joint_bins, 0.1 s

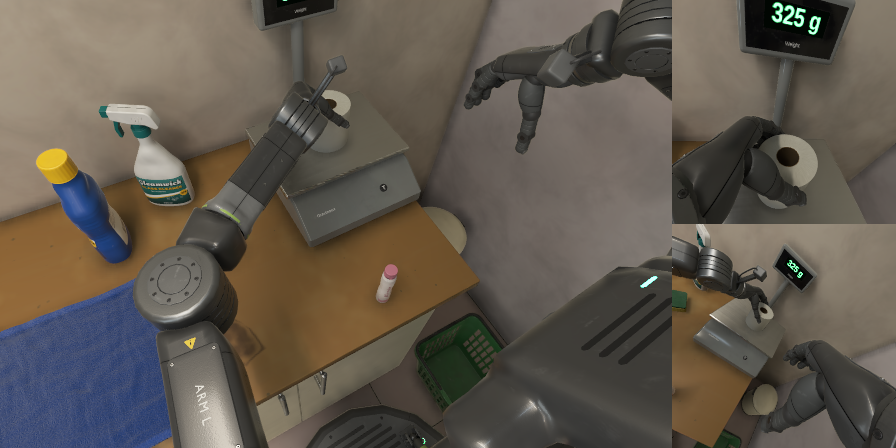R joints 129 70 -80 120 -86 97 -130, 381 -295 336, 0 0 -100, 100 0 0, 91, tips 15 -6 124, 21 99 126, 4 100 125, -12 101 122, -28 100 104. L joints 92 -3 -85 53 56 -42 94, 676 -183 178, 14 -70 -70, -98 -17 -2, 82, tips 15 4 125, 21 -94 126, 4 -93 126, -13 -91 122, -27 -92 108. Torso joints 259. Camera 112 154 738, 46 -31 -83, -50 -86 5

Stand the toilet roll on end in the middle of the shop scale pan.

128 128 128 128 128 128 128 188 128 132 128 128 124 128 128 124 128 128 125 128 128 127 128 128 128 128 128 128 128 128 224 128 128 128 128 127 128 128 127 128 128 127 128 128 127 127 128
